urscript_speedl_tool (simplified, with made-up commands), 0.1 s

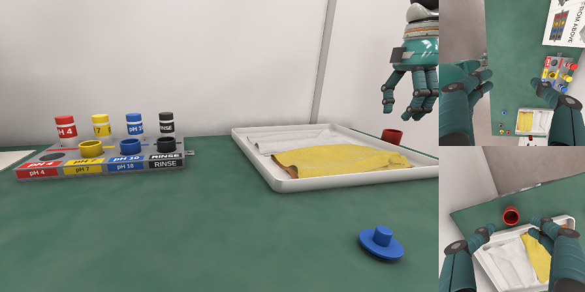R 416 88 483, 1 100 0, -5 0 -100, 55, tips 0 -37 146, 12 36 146, -12 36 146. L -299 -153 117, -1 100 0, -20 0 98, 64, tips 0 41 145, 12 -40 147, -12 -40 147. Base. Head -12 20. Camera 999, 0 34 94, 100 0 0

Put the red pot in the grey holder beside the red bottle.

right: speedl(in_tool([0.000, -0.010, 0.060, 0.00, 0.00, 0.00]), a=5)
right: rq_move(143)
right: set_thumb([0.000, 0.000, 0.000])
right: set_index([0.000, 0.000, 0.000])
right: set_middle([0.000, 0.000, 0.000])
left: speedl(in_tool([0.000, 0.000, 0.000, 0.00, 0.00, 0.00]), a=5)
left: rq_move(124)
left: set_thumb([0.000, 0.000, 0.000])
left: set_index([0.000, 0.000, 0.000])
left: set_middle([0.000, 0.000, 0.000])
set_base([0.000, 0.000, 0.00])
set_head([0.00, 0.00])
